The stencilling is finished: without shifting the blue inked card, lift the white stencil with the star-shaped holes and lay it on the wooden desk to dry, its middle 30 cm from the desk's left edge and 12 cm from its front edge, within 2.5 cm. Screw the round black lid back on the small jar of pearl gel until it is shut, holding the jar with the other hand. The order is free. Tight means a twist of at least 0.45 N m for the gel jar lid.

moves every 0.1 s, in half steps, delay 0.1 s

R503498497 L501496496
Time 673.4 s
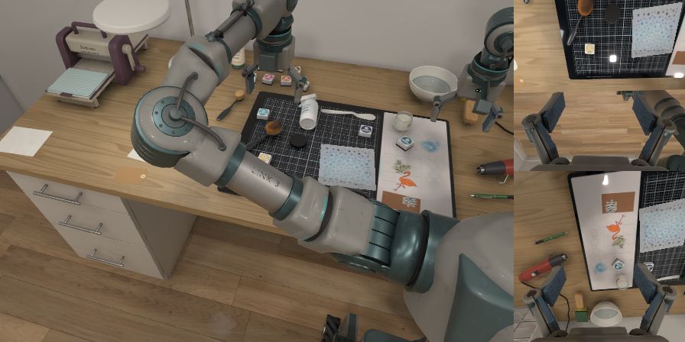C550 R607642402500600500406500533096e676598362 L505627412500600499594500467096e467585342

B497503503
B490510511
L497498497 B479520520
B470530529
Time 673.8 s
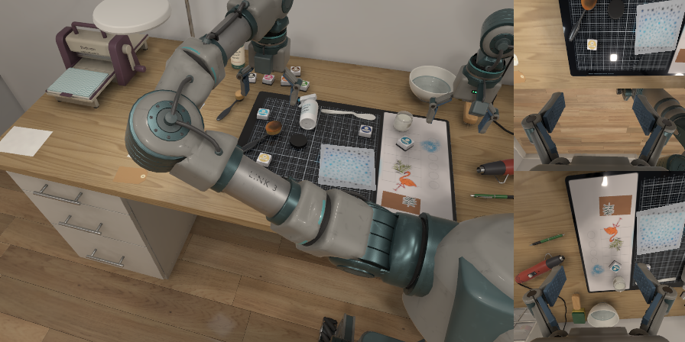C550 R600642400499600499405500530096e668598362 L498626406499600499595500470096e460585335

R485494495 B463537536
B459540540
B457540542
B458538541
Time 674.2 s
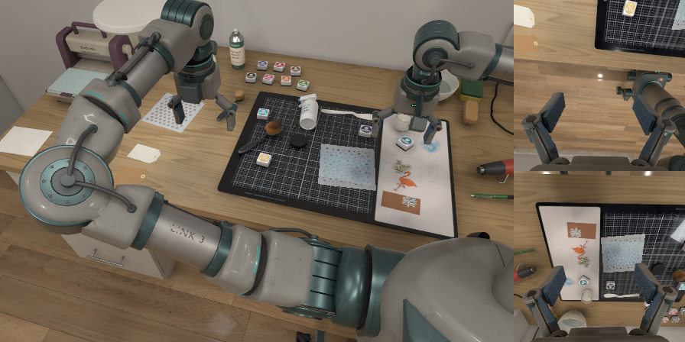C550 R563642388501600499402501518096e637598360 L460628383501600499598499482096e433586308

L509492495 B462533537
B469527531
B479519521
B489510511
